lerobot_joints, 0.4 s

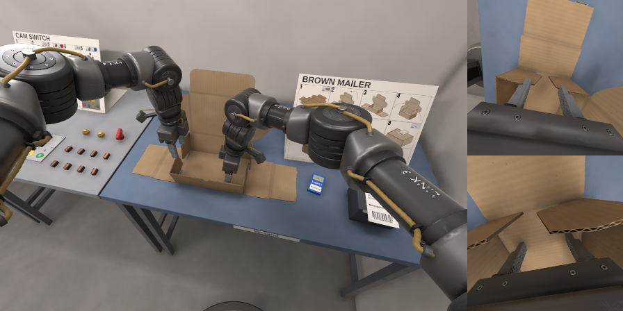R joints 77 -7 -97 48 -70 -3 64, 583 27 836, 3 14 -99, -98 18 0, 78. L joints 92 15 -111 65 -73 11 40, 620 200 915, -1 1 -100, 98 -18 -1, 55. Torso joints 774. Base. Head 2 50. Camera 121 1 1466, 65 2 -76, 3 -100 0
{"right_j1.pos": 76.8, "right_j2.pos": -7.0, "right_j3.pos": -96.9, "right_j4.pos": 47.6, "right_j5.pos": -70.1, "right_j6.pos": -2.5, "right_j7.pos": 64.2, "right_grip.pos": 71, "left_j1.pos": 92.0, "left_j2.pos": 15.4, "left_j3.pos": -111.0, "left_j4.pos": 64.7, "left_j5.pos": -73.1, "left_j6.pos": 10.7, "left_j7.pos": 39.9, "left_grip.pos": 50, "t1.pos": 773.5, "forward.pos": 0.0, "left.pos": 0.0, "turn_left.pos": 0.0, "pan.pos": 1.6, "tilt.pos": 49.8}

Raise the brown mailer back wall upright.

{"right_j1.pos": 75.6, "right_j2.pos": -8.1, "right_j3.pos": -98.1, "right_j4.pos": 44.3, "right_j5.pos": -68.8, "right_j6.pos": -1.8, "right_j7.pos": 62.6, "right_grip.pos": 71, "left_j1.pos": 91.4, "left_j2.pos": 14.8, "left_j3.pos": -113.6, "left_j4.pos": 63.5, "left_j5.pos": -69.5, "left_j6.pos": 11.1, "left_j7.pos": 39.9, "left_grip.pos": 50, "t1.pos": 772.2, "forward.pos": 0.0, "left.pos": 0.0, "turn_left.pos": 0.0, "pan.pos": 1.6, "tilt.pos": 49.8}
